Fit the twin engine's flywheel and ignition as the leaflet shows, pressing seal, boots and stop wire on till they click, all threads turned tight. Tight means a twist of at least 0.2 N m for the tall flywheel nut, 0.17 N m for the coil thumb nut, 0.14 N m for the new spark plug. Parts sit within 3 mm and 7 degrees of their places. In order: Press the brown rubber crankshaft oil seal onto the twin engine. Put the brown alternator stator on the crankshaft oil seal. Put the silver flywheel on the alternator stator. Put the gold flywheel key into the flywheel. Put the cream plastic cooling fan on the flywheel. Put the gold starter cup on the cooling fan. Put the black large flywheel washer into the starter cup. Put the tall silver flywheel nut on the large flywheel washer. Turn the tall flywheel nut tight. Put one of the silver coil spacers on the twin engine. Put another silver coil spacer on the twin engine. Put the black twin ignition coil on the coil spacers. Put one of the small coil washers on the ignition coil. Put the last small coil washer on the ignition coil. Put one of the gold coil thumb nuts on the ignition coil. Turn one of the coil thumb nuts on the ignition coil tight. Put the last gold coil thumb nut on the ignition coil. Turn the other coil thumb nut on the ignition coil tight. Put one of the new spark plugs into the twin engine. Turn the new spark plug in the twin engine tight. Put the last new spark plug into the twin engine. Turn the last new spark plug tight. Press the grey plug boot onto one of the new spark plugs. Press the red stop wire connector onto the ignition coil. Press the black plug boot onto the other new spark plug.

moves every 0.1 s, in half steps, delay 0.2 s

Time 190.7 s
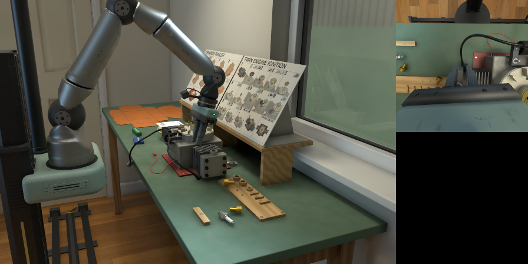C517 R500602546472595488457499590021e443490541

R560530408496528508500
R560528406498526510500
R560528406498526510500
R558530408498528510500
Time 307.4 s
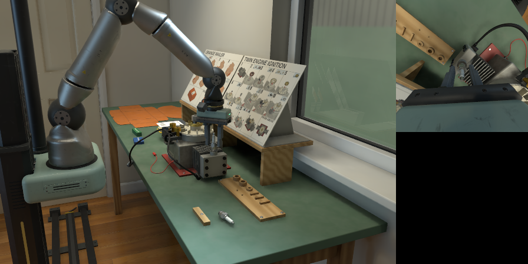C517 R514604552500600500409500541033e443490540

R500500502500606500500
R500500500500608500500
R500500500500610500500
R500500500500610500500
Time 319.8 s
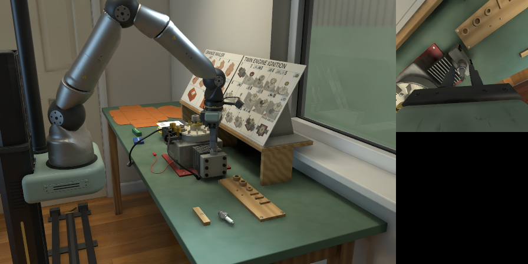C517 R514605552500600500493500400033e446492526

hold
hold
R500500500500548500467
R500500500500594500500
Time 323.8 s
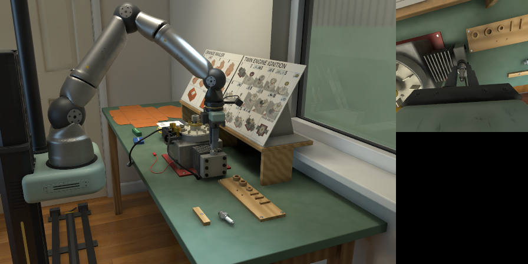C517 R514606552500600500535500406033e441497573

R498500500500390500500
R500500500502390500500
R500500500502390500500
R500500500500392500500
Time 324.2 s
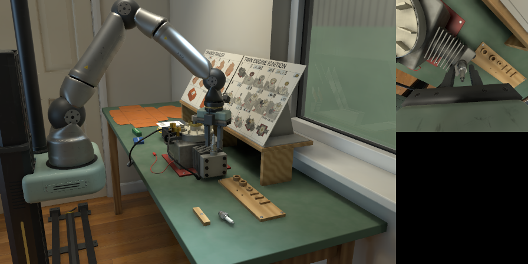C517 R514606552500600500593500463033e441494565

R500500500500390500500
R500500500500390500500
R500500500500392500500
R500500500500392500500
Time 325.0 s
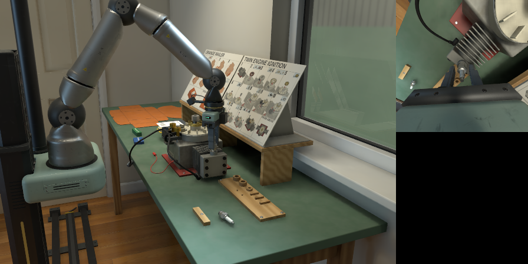C517 R514605552500600500527500596033e443491550

R500500500500390500500
R500500500500390500500
R500500500500390500500
R500500500500390500500
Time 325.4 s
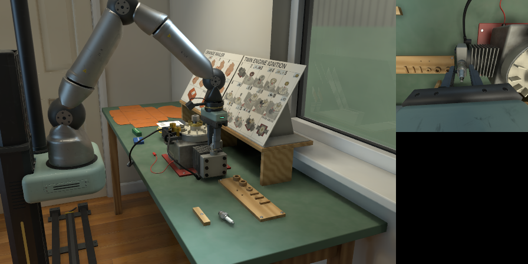C517 R514606552500600500446500584033e443490544

R500500500500390500500
R500500500500392500500
R500500500500392500500
R500500500500390500500
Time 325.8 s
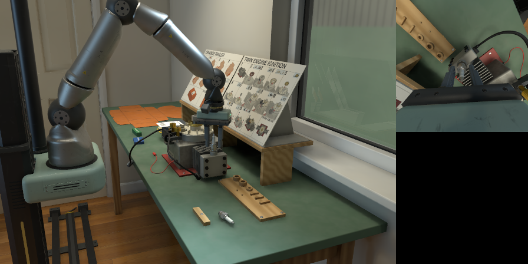C517 R514606552500600500401500516033e444490538

R500500500500390500500
R500500500500392500500
R500500498500390500500
R500500498500390500500
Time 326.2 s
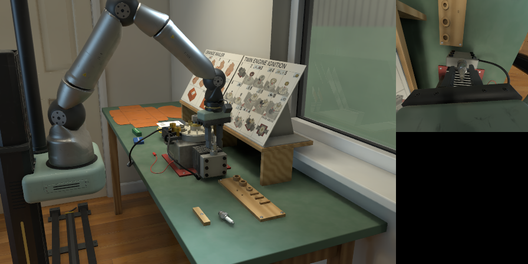C517 R514605552500600500422500438033e445491532

R500500500500392500500
R500502502500398500500
R500500500500436500500
hold
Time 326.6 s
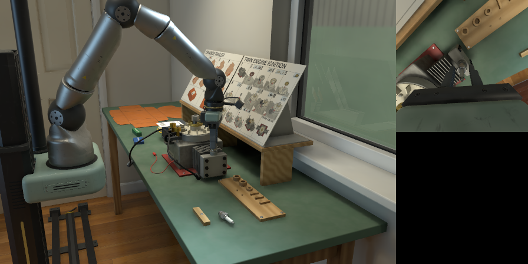C517 R514605552500600500493500400033e446492526

hold
hold
R500502500500546500467
R500502500500592500500
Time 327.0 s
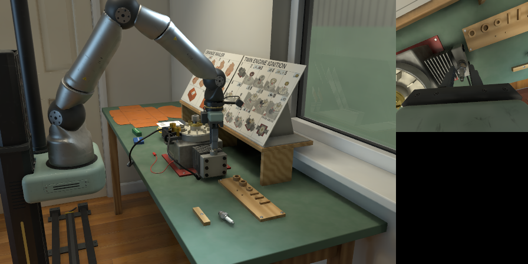C517 R514605552500600500511500401033e447493523

R500500500500608500500
R500500500500610500500
R500500500500610500500
R500500500500610500500
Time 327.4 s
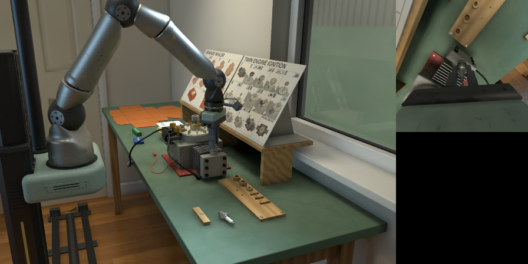C517 R514606552500600500448500414019e446492528

R500500500500610500500
R500500500500610500500
R500500500500610500500
R500500500500608500500
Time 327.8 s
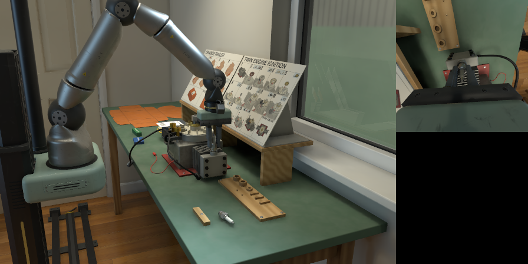C517 R514606552500600500402500482019e445491534

R500500500500610500500
R498500500500610500500
R498500500500610500500
R498500500500608500500
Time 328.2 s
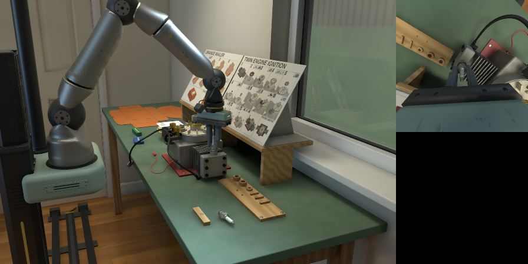C517 R514606552500600500421500561019e444490540

R498500500500608500500
R498500500500610500500
R498500500500610500500
R498500500500610502500
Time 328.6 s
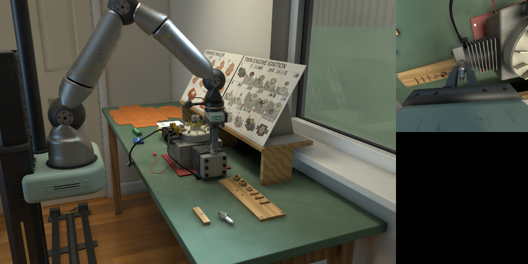C517 R514606552501600500492500600019e443490546

R498500500500610502500e498506536
R498500500500610500500
R498500500500608500500
R498500500500608500500
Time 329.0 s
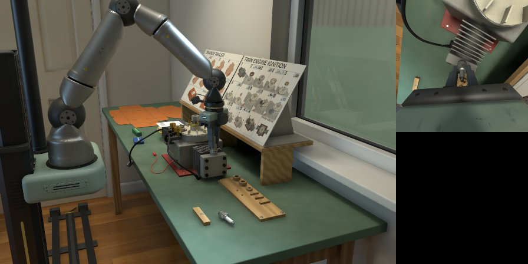C517 R514606552500600500569500573019e443491553

R498500500500610500500
R498500500500610500500
R498500500500610500500
R498500502500610500500
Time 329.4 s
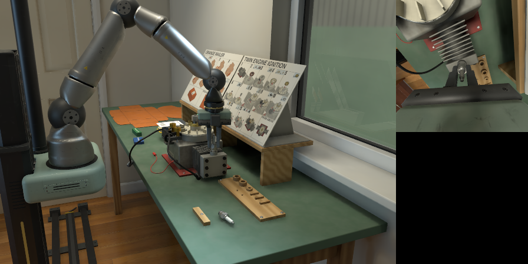C517 R514606552500600500600500498019e442493560

R500500502500608500500
R500500500500608500500
R500500500500610500500
R500500500500602500500
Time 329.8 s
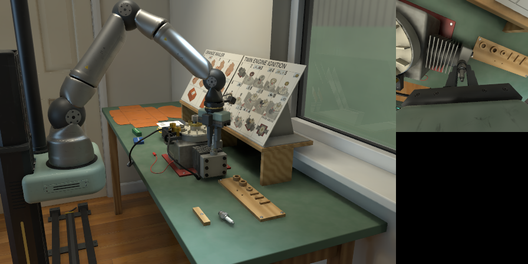C517 R514606552500600500565500424019e441495567

R500500502500562500500
R500500500500522500500
hold
hold
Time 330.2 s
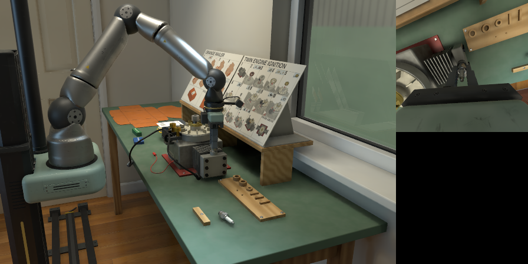C517 R514606552500600500512500401019e441498574

R500500500500452500514
R500500500500406500500
R500500500500392500500
R500500500500390500500
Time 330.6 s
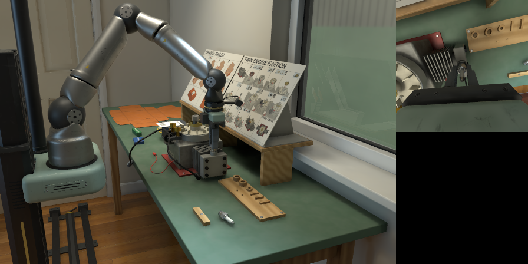C517 R514606552500600500535500406033e441497573

R498500500500390500500
R500500500500390500500
R500500500500390500500
R500498500500390500500
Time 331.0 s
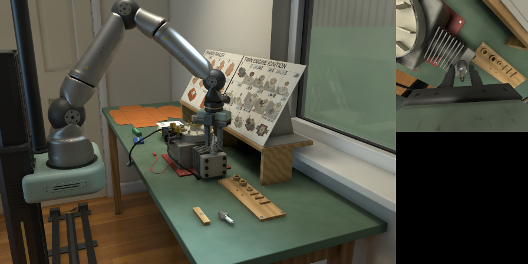C517 R514606552500600500593500463033e441494565

R500500500500392500500
R500500500500392502500
R500500500500390502500
R500500500500390500500
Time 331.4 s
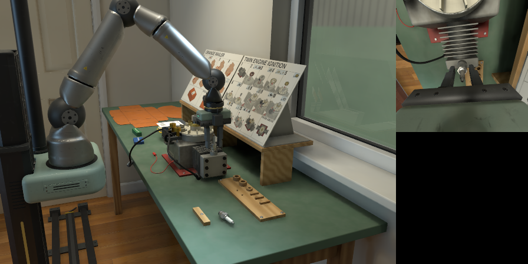C517 R514606552500600500590500544033e442492557

R500500500500392500500
R500500500500392500500
R500500500500390500500
R500500500500390500500
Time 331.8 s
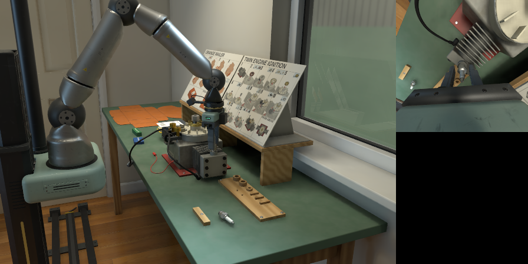C517 R514606552500600499527500596033e443491551

R500500500500392502500
R500500500500392502500
R500500500500390500500
R500500500500390500500
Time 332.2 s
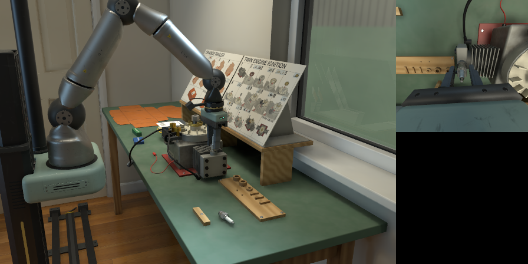C517 R514606552500600500447500585033e443490544

R500500500500390500500
R500500500500392500500
R500500500500392500500
R500500500500390500500
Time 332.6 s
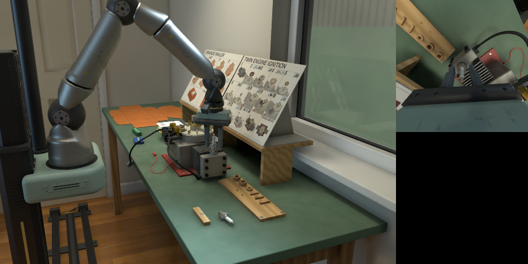C517 R514606552500600500401500516033e444491538

R500500500500390500500
R500500500500390500500
R500500500500392500500
R500500500500392500500
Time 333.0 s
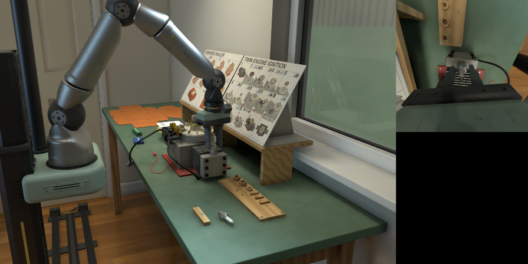C517 R514606552500600500422500438033e445491532

R500500500500390500500
R500500500500398500500
R500500500500438500500
R500502500500478500500
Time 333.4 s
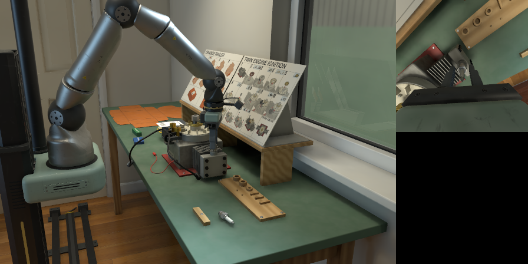C517 R514606552500600500493500400033e446493526

hold
hold
R500500500500546500467
R500500500500590500500
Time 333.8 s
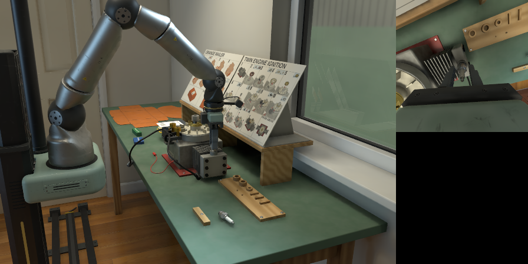C517 R514606552500600500512500401033e447493523

R500498500500604500500
R500498500502604500500
R500500500500604500500
R500500500500604500500
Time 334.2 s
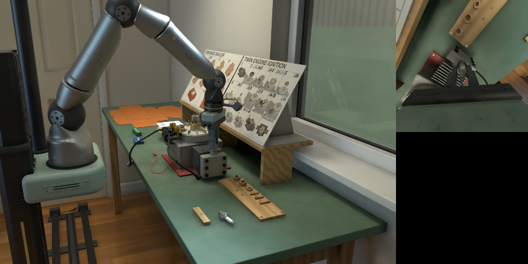C517 R514606552500600500451500413022e446492528

R500500500500604500500
R500500500500606500500
R500500500500604500500
R500500500500604500500
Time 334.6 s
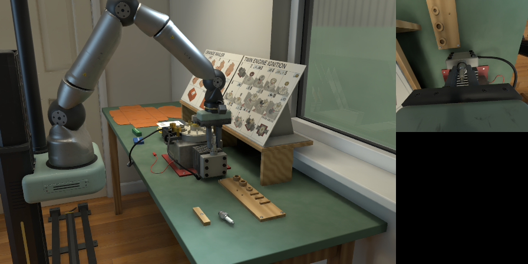C517 R514606552500600500403500475022e445491534

R500500500500604500500
R498500500500604500500
R498500500500606500500
R498500500500604502500
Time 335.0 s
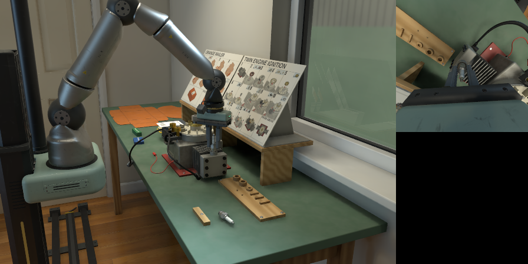C517 R514606552500600500414500551022e444491539

R498500500500604502500
R498500500500604500500
R498500500500604500500
R498500500500604502500
